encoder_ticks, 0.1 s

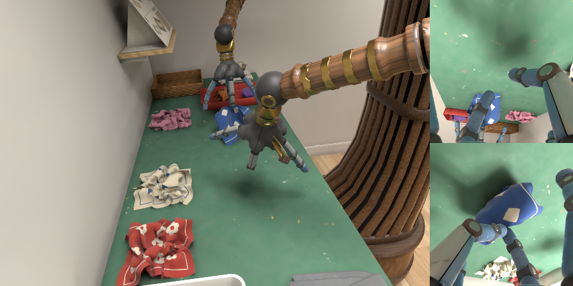R joints 41 79 -116 105 79 -53 -24, 605 -80 134, -1 27 -96, -1 96 27, 0, tips 0 -1 172, 116 0 177, 0 13 181, -116 0 177. L joints 74 79 -117 106 91 -50 -90, 579 331 139, 8 -42 -91, 47 82 -33, 40, tips 0 30 179, 146 0 158, 0 -30 179, -146 0 158. Torso joints 478. Base. Camera 706 1048 644, -1 -85 -52, -99 7 -10
2513,2951,725,3239,2944,1440,1771,0,0,-1,172,116,0,177,0,13,181,-116,0,177,2894,2941,711,3253,3085,1478,1022,40,0,30,179,146,0,158,0,-30,179,-146,0,158,478,0,0,2048

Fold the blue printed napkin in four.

2541,2934,717,3231,2945,1462,1732,0,0,7,167,115,0,177,0,-20,157,-116,0,177,2894,2941,712,3252,3085,1477,1021,41,0,31,179,146,0,158,0,-30,179,-146,0,157,478,0,0,2048
